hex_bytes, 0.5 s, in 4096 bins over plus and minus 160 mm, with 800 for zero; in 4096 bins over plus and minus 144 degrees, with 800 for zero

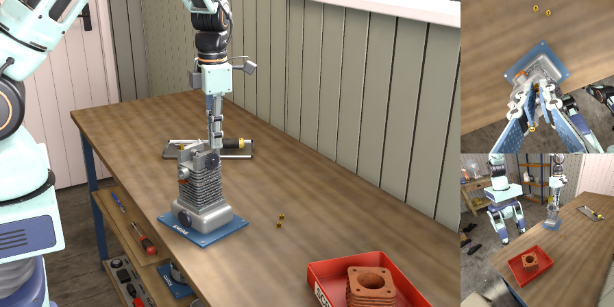R -46 453 1094, -1 100 1, 31 1 -95, 9. Base. Camera 680, -1 41 91, 100 3 0

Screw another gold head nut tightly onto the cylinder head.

8087FB802803800B35FF6800800800
